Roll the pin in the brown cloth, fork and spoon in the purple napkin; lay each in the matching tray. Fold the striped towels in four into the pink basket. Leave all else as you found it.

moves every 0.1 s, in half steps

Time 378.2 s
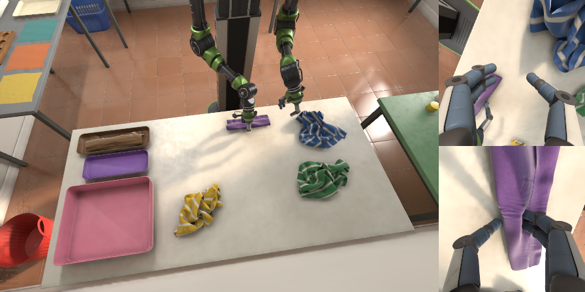C564 R536760411499600504483496598034t500474646i512525647m488524647e477682487 L591735420500600500563500422051t500534646i512466647m488466647e586680520

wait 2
Rt500501500i500499500m500499500
Rt500505498i500496499m500497499
R498498504t500504500i500496500m500497500
R498498504502500500500t500504499i500496499m500497499
Rt500509497i500493498m500493498
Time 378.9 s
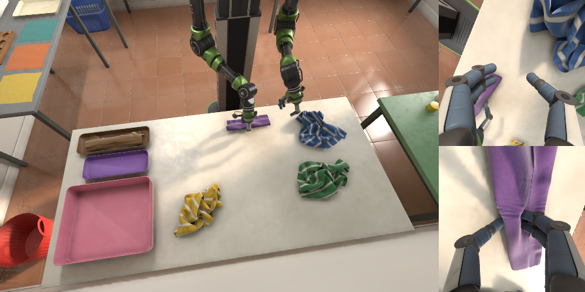C564 R536760411499600504483496598027t500478645i512522647m488522646e477682487 L591735420500600500563500422051t500534646i512466647m488466647e586680520

Rt500516494i500487496m500488496
R500500504t500515494i500488496m500488496
Rt500511496i500490497m500491498
R498500504502500500500t500507498i500492498m500493499
hold
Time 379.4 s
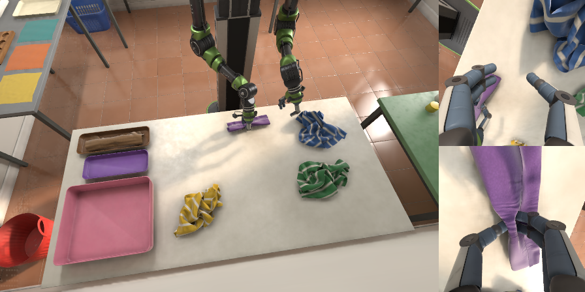C564 R537760411500600505483495598004t500491640i512513644m488512643e477682487 L591735420500600500563500422051t500534646i512466647m488466647e586680520

Rt500506499i500493499m500494499
R498502504t500507498i500493498
Rt500506498
R496504504502500500500t500504499i500494499m500496499
R496504504t500505499m500495499
